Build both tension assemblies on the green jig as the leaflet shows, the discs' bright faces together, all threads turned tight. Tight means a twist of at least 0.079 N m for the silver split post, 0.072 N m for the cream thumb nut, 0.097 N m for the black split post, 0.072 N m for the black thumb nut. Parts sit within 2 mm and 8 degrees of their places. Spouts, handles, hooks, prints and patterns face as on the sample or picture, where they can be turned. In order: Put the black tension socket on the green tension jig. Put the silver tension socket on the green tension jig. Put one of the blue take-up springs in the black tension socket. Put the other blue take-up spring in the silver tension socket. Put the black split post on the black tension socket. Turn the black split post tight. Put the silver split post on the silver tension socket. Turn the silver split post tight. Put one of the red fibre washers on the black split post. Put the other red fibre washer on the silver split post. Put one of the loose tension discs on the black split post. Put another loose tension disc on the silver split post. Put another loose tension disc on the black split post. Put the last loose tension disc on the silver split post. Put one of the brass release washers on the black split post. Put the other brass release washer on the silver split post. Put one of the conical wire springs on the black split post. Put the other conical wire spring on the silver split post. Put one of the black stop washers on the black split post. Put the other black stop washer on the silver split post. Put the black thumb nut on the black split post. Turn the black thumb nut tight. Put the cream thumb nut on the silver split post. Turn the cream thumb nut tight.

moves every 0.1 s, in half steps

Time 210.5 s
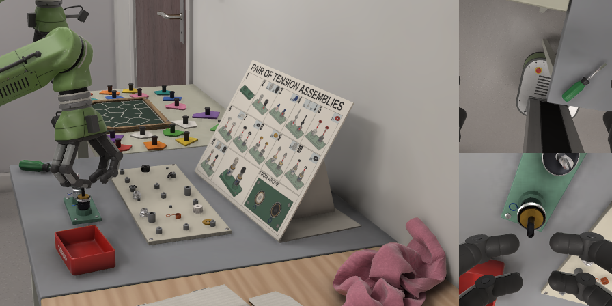C519 R441628573517597483570500571023t518480631i518519631m482519631r482481630e362584552 L402595669500600500549500413126t518574647i518426647m482426647r482574647e333558647

R556496492500494500500
R576500490500492500500
R592500488500490500500
R600498486501488498500
R603500486501488498500
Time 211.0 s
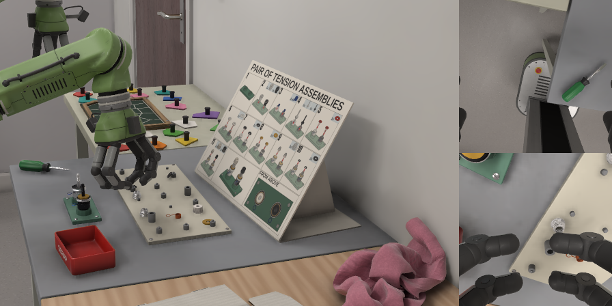C519 R462627571518597485564500577023t518480631i518519631m482519631r482481630e379583558 L402595669500600500549500413126t518574647i518426647m482426647r482574647e333558647

R605506485499488497500
R603512486499490497500
R600524486499490497500
R596536489501488498500
R582540489501490498500
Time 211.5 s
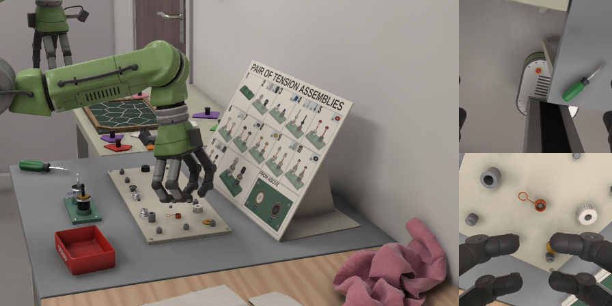C519 R486632567519597486557501582023t518480631i518519631m482519631r482481630e401576560 L402595668500600500549500413126t518574647i518426647m482426647r482574647e333558647

R564536492499492497500
R541526495
R523516497
R508508498501498498500
hold
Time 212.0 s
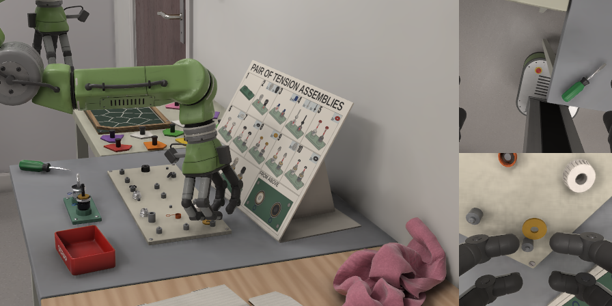C519 R500639565520597487553500585023t518480631i518519631m482519631r482481630e411571561 L402595668500600500549500413126t518574647i518426647m482426647r482574647e333558647

hold
hold
R500500500
R500502500
R500504500
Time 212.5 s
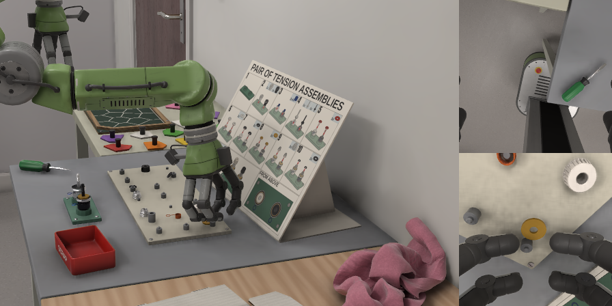C519 R500640565520597487553500585023t518480631i518519631m482519631r482481630e411571561 L402595668499600500549500413126t518574647i518426647m482426647r482574647e333558647

R497508501
R497508501
R497508501
R498506499
R498504499
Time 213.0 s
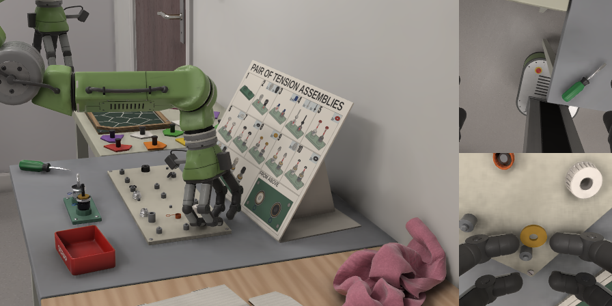C519 R500642565520597487553500585022t518480631i518519631m482519631r482481630e411571561 L402595668499600500549500413126t518574647i518426647m482426647r482574647e333558647

hold
R497500501
Rt500501499
hold
Rt500503499i500497499m500496499r500503500
Rt500505500i500495500m500494499r500505500
Ri500495500
Ri500495500m500495500r500505500
Rt500498500i500501500m500495500r500505500
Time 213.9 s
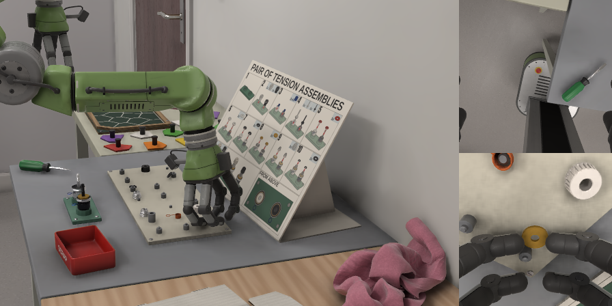C519 R500642566520597487553500585016t518484631i518516631m482513630r482486630e411571561 L402595669500600500549500413126t518574647i518426647m482426647r482574647e333558647

Rm500495500r500505500
Rm500495500r500505500
Rm500495500r500505500
Rm500495500r500505500
Rt500502500i500499500m500499500r500501500
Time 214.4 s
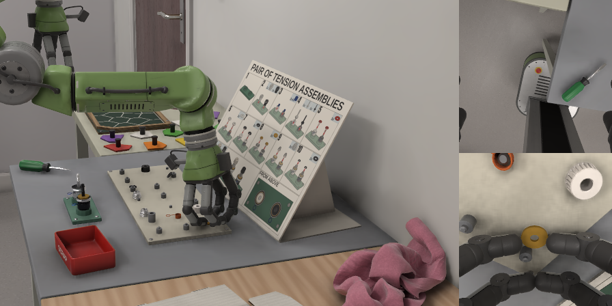C519 R500642566520597487553500585017t518483630i518516630m482506631r482493631e412571561 L402595668499600500549500413126t518574647i518426647m482426647r482574647e333558647

Rt500504499i500496499m500497498r500503498
Rt500504499
Ri500496499
Rt500503499
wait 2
R498496499
R497492501
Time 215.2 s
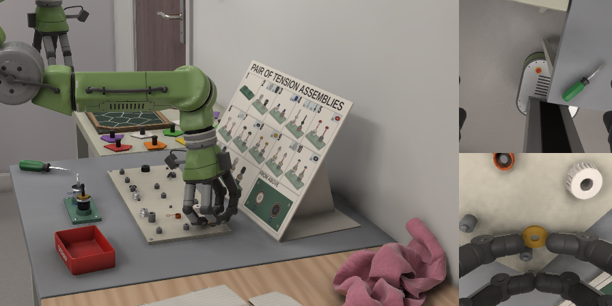C519 R500642565520597487553500585015t518484631i518516631m482506630r482493630e411571561 L402595668499600500549500413126t518574647i518426647m482426647r482574647e333558647

R489484503500498500500
R477478507500494500500
R461468514500490500500
R445462520500486500500
R427458528502480501500
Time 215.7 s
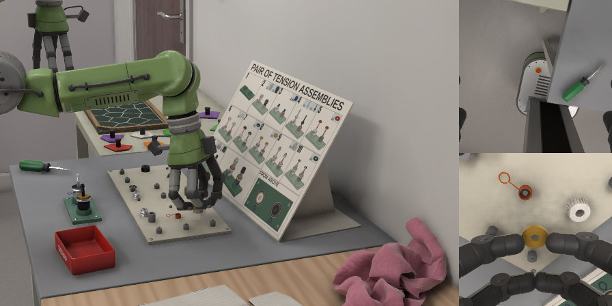C519 R493636568521597489547500588015t518485631i518516631m482506630r482493630e403575561 L402595668499600500549500413126t518574647i518426647m482426647r482574647e333558647

R415456532501476503500i500495497m500497498r500503498
R408460535499472502500t500503498i500494497m500496498r500504498
R405468536499472502500
R404478535501472503500t500504498
R405484536501472503500
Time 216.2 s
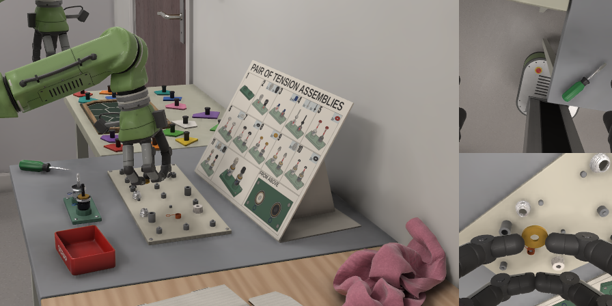C519 R467626578523597495522500597015t518484631i518516631m482505630r482493630e383582559 L402595669499600500549500413126t518574647i518426647m482426647r482574647e333558647

R405492536500472500500
R405496536500472500500
R405498536500474500500
R411500534500476500500
R425502527500478500500
